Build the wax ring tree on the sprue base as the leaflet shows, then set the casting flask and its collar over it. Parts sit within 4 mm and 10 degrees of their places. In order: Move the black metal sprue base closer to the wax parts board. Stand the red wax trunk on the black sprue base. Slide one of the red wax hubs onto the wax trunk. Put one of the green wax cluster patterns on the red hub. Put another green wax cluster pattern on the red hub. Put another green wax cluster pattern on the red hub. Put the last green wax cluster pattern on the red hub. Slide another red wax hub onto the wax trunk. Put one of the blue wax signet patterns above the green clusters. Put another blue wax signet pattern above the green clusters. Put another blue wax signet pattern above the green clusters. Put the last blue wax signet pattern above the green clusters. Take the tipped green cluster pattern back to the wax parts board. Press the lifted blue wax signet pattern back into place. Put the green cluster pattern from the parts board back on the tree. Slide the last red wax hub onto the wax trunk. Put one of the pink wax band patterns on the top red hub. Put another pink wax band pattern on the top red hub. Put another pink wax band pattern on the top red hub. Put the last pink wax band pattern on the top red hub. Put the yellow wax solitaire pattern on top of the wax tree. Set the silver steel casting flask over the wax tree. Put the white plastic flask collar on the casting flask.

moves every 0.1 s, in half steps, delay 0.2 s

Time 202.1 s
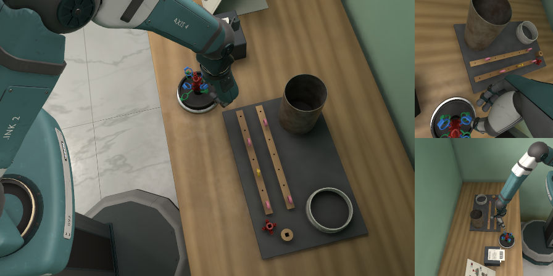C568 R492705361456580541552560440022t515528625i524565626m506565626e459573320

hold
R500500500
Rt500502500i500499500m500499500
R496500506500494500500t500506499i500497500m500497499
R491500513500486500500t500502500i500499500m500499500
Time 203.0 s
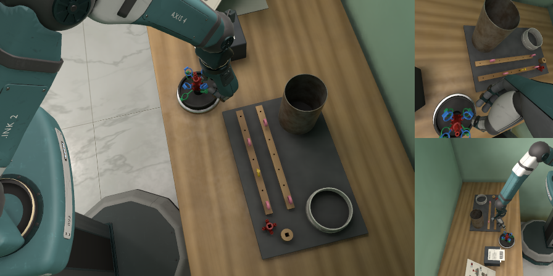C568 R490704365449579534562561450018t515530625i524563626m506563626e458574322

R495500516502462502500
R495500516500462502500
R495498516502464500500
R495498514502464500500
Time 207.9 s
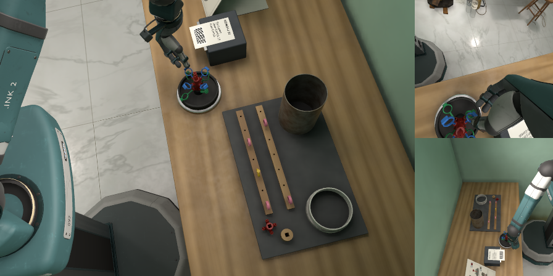C568 R473712383541580456445560558018t515530624i524563626m506563626e443584341

R509514487
R505508492
hold
hold
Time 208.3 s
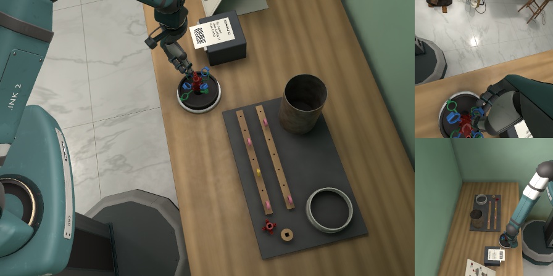C568 R475714381541580456446560559018t515530624i524563626m506563626e445586341

hold
Rt500505500i500494500m500495500
hold
Rt500505500i500494500m500494500
Rt500505500i500494500m500494500
Rt500504500i500494500m500494500
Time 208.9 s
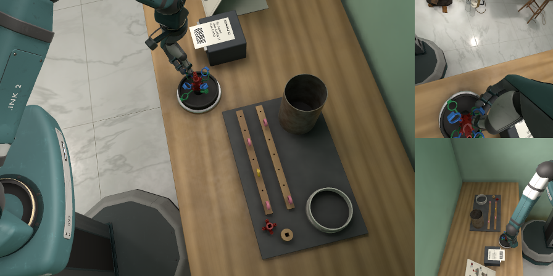C568 R475714381541580456446560559010t515534624i524559626m506559626e445586341

Rt500504500i500494500m500494500
Rt500505500m500495499
Rt500503499i499497499m500499499
R502500500t500506498i499497498m500499498
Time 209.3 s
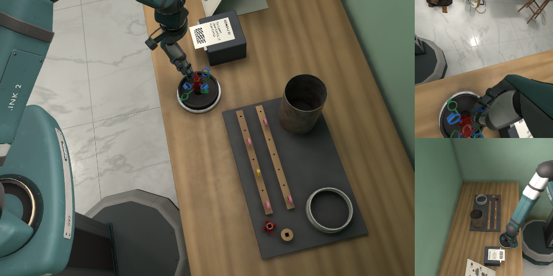C568 R475714381541580456446560559001t515537625i524553626m506553626e445586341

hold
R500502498
R500504498m500497499
R500504498500498500500
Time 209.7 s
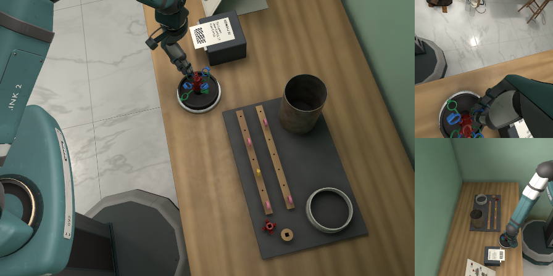C568 R475714381541580456446560559000t515539624i524553625m506554625e445586341

R500504498
R500504496500498500500
hold
hold
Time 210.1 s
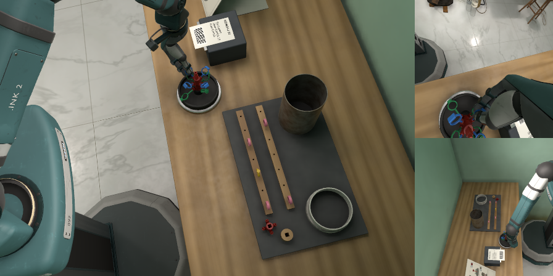C568 R475715380541580456446560559000t515540624i524552625m506552625e445586341

hold
hold
Rt501499500i500502500m500502500
Rt502499500
hold
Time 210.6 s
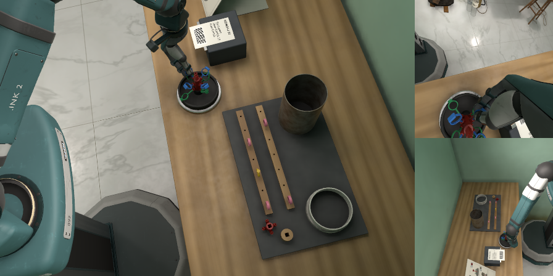C568 R475715380541580456446560559000t515539624i524553625m506553625e445586341

Rt501499499m500501500
hold
R500500500t499498500i500499500
Rt499496501i499500500
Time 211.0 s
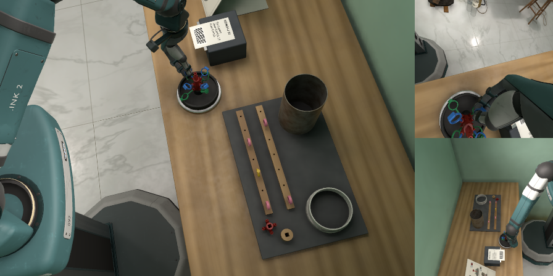C568 R475715380541580456446560559001t517539623i524554625m506555625e446586341

Rt498495501
Ri500501500
R500500500t499496500i500501500
Rt499496500
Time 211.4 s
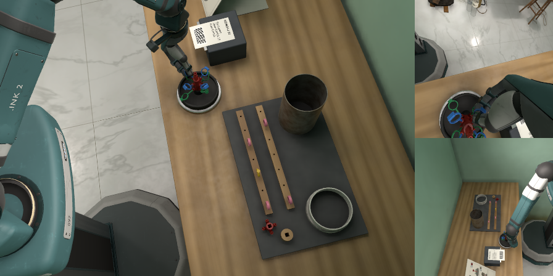C568 R475715380541580456446560559006t515534624i523554625m506555625e446586341

Rt499496500
Rt499495500
hold
hold
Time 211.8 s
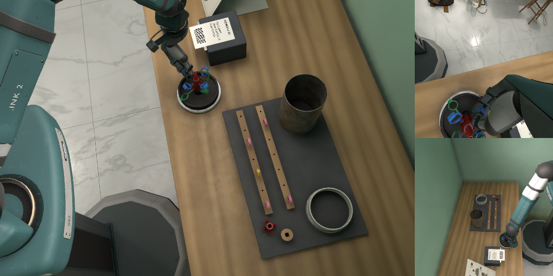C568 R475715380541580456446560559011t514529624i523555625m506555625e445586341

hold
hold
hold
hold
hold
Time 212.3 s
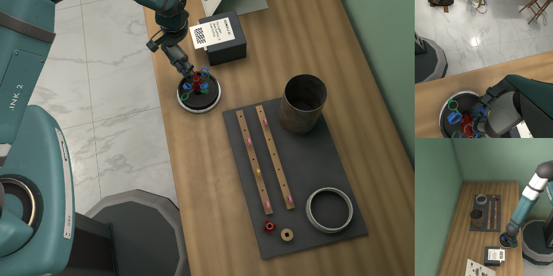C568 R475715380541580456446560559012t514528624i523555625m506555625e445586341

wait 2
R498498502t501501500i501510500m500511500
R496494506502498500500
R493488508502496500500
R489484509500496500500i500504500
R485480515500496500500
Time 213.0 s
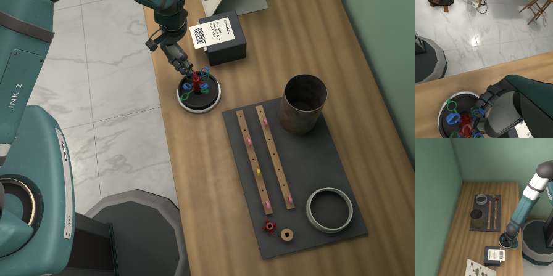C568 R474714381542580457445560558021t515528624i524564625m506565625e445585341

R485476519500496500500
R487470515500496500500
R489468511500496500500
R491468509
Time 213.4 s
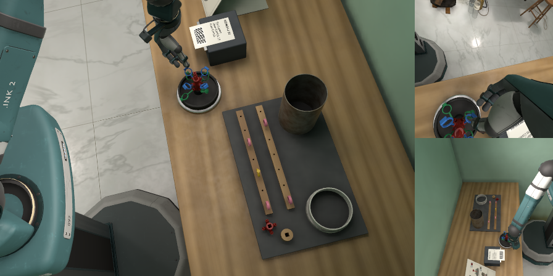C568 R471709385543580459443560556022t515528624i524565625m506566625e442583341

R491472507500498500500
R496484504
hold
hold
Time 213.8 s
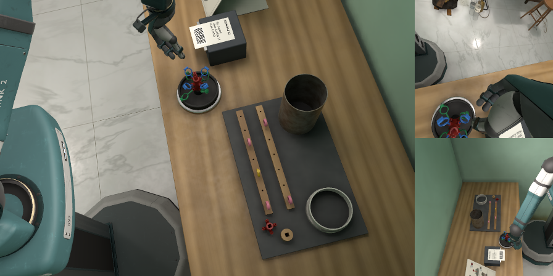C568 R469703386544580460442560556022t515528624i524565625m506566625e440579340

R500500500
Rt500496501i499506502m500496498
Rt500483503i498519503m499484486
Rt500471502i494531501m499479469
Rt501466499i495531498m500481459
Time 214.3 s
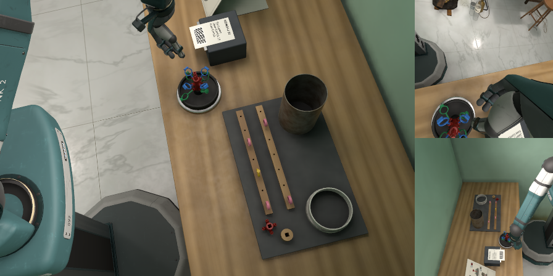C568 R469703386544580459442560555032t515520626i523577628m506555617e440579340

Rt501474496i495523496m501492467
Ri496511496m501499480
Rt500493498m500501491
hold
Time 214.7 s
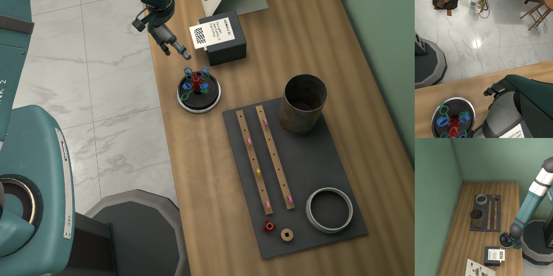C568 R469703386544580459442560555067t515490624i517603625m506543579e440579340

Rm500500498
hold
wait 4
R499500490504500498500t500514501i500492500
R497500482510502495500t500517501i500489500
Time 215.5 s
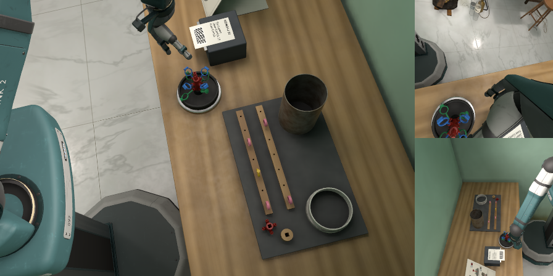C568 R469703386544580459442560555069t515488623i515601625m506543575e440579340

R496500476521504489500t500515501
R494500471527504486500t500512500i500490499
R494502469531506484500t500514500i500488500
R496504470531506484500t500513500i500487500
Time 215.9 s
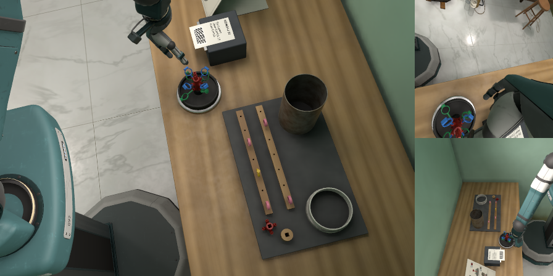C568 R469704382549582470447555565046t515505624i516589625m506543575e438573335

R496508470533506484500t500511500i500487500
R496510468533506484500t500499500i500498500
R496514468533506484500t500503500i500496500m500500497
R496518468533508484500i500497500m500501500
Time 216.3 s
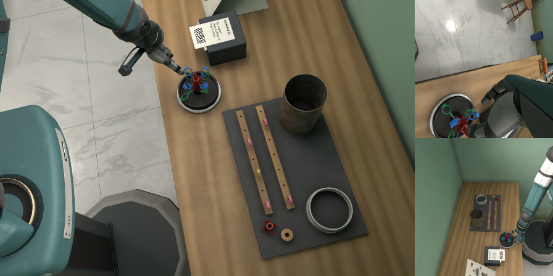C568 R468706375558581489458541581027t515517625i516576625m506543575e438568331

R494524468533506484500
R492530469533504484500t500501500i500499500m500500501
R490536473533504484500t500504499i500496499m500500499
R490540477533504484500t500502500i500499500m500499500
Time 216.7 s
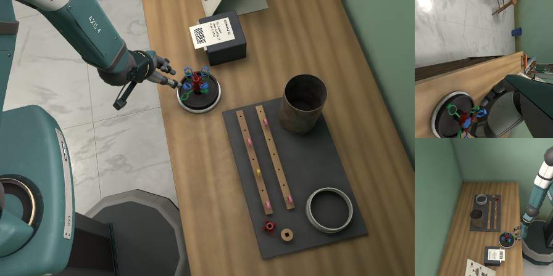C568 R467710370565576504465526590024t515519624i516572625m506544574e441573334

R493542481529502486500t500503500i500497500m500500499
R497540488523502490500t500504500i500496500m500500497
R502534494515502493500t499500500i500501500m500500501
R506526496508502495500t500499500
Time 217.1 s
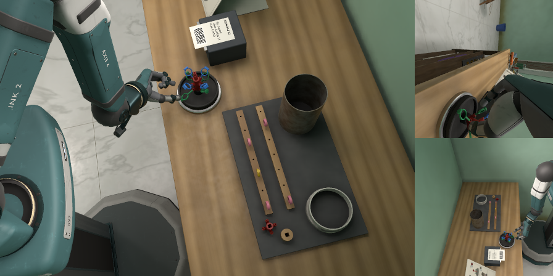C568 R466719366572567518469509595018t515523624i516569625m506543572e446590343

R504514498m500500502
Rt500499500i499501500
R500502500
hold
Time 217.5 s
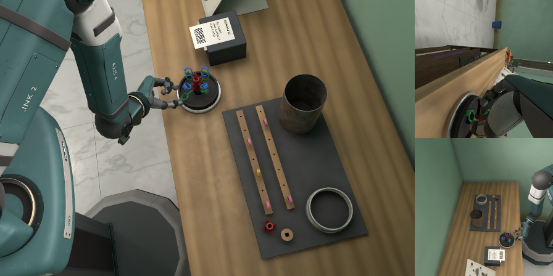C568 R467722366574565519470507595021t515522624i515572625m506543574e448596345

R502500500
R506504502t500505500i500496500m500500499
R510510503500502500500t500503500i500497500m500500501
R512514503t500504500i500497500m500500499
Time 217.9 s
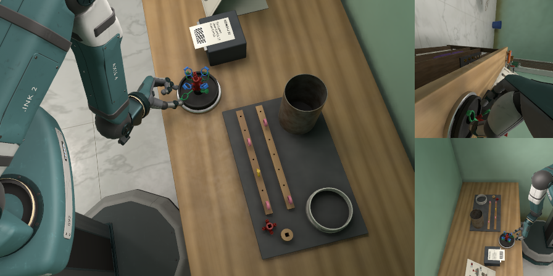C568 R467723366574565519470507595018t515524624i515570625m506543573e448597345

R514516503500504500500t500499500i500499500m500500501
R514514503t500499500
R510512501500502500500
R506506500
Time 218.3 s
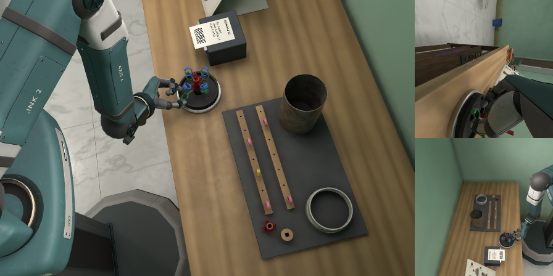C568 R470726367574565517472507596016t515524624i515569625m506543574e450600345

hold
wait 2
Rt500505500i500496500
hold
Ri500495500
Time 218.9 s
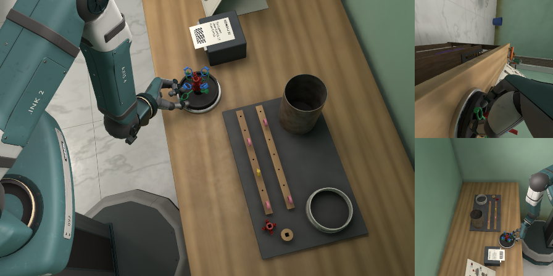C568 R471727367574565517472507596017t515524624i515569625m506543574e451600345

Rt500504500i500495500
Rt500504500i500495500
Ri501495500
Rt500501499i500497499
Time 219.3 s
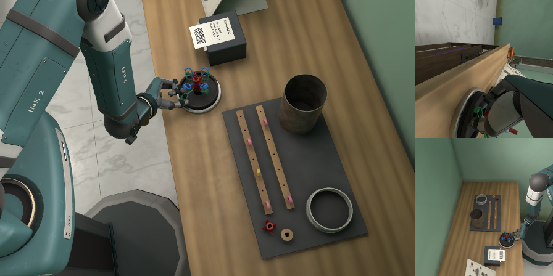C568 R471727367574565517472507596009t515529624i515564626m506543574e451600345

Rt500505498i501494498m500500497
Rt500506498
R500498500t501508498i501494498m500500497
R498494498m500500497
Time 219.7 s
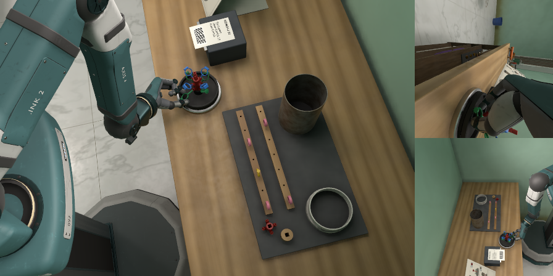C568 R471727367574565517472507596008t515530624i515562625m506543573e451600345

R496492496m500500497
R494490496m500500497
R489488491
R485486487500498500500m500500497
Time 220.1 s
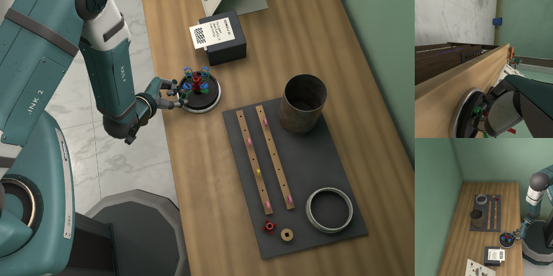C568 R470725366574565517472507596007t515530624i516562625m506543569e450599344

R485486487
R489490491
R494496496m500501498
hold
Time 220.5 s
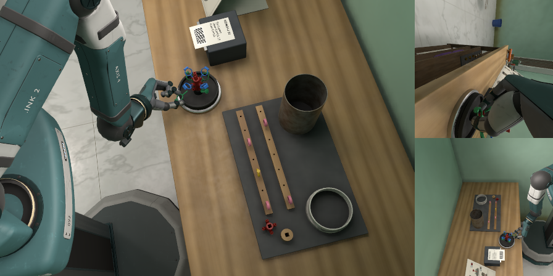C568 R467722364574565518471507596007t516530624i516562625m507544566e449597344

hold
hold
R500492494502504504500
R501484488505508508500
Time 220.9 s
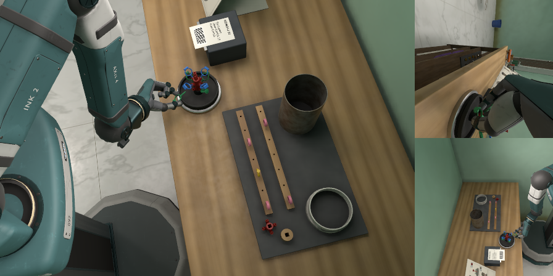C568 R467722364574565518471507595008t516530624i516562625m507545565e449597344

R505482482509516515500
R512482479513524519500
R518484477514526521500
R522486478514528521500
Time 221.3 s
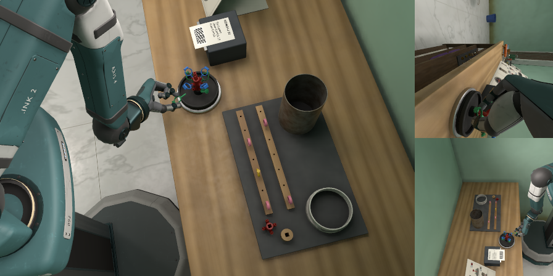C568 R468718359568573513485496599008t516530624i516562625m507545565e451593342

R524488480514528521500
R524488480516528521500
R526490480517530519500
R528490480517528519500
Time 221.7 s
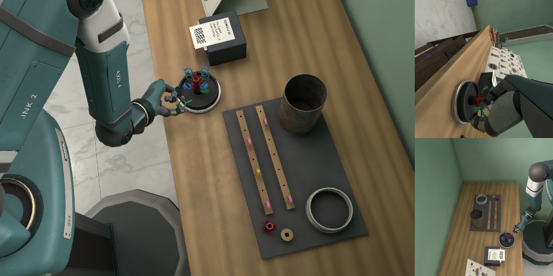C568 R472717355559581509504486599008t516530624i516562625m507545565e455590337

R528492480517528519500
R528494480517528519500
R528494480517530519500
R530492480519530517500
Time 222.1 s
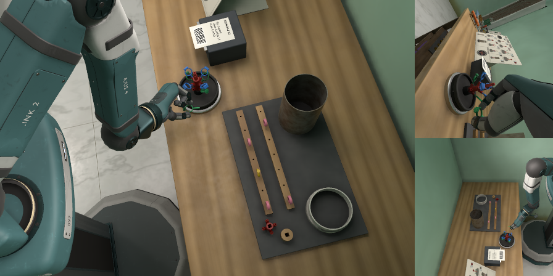C568 R477715351548588508528476593008t516530624i516562625m507545565e459588332

R532494480519530517500
R531496482519528517500
R531496482519528515500
R534496480519528515500
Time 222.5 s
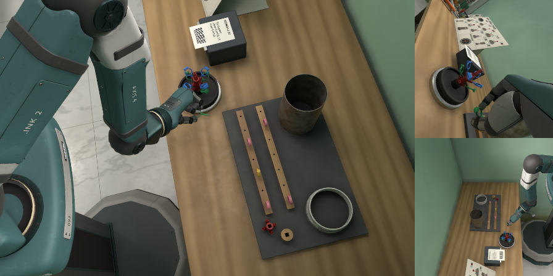C568 R484714347536593512554469578008t516530624i516562625m507545565e464586327

R536498481519530515500
R536498481521530516500
R536498481521528516500
R538500481521528514500
